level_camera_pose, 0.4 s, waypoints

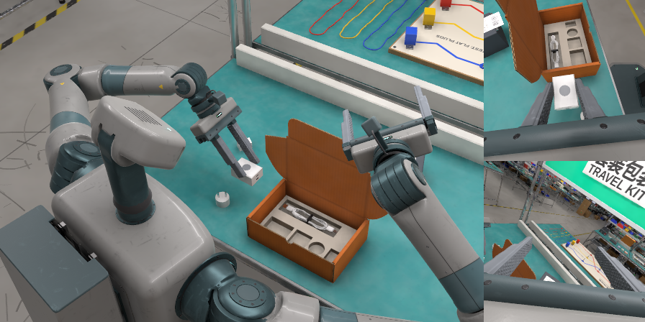R 224 832 967, 7 19 98, 93 -37 1, 128. L -49 1186 1169, 50 77 -39, -61 0 -79, 45. Base. Camera 1317, -4 71 71, 100 5 0
R556708492507519598593463501128 L488796542550577461439500421045 B500500500

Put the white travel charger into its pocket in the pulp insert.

L504796517551577462440500420034
